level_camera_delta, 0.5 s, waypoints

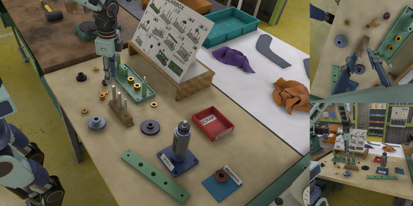R -145 628 768, -1 100 -1, 20 1 98, 38. Base. Camera 826, 3 71 70, 100 -5 0

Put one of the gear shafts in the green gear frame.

R504518513500501499500 B500499500
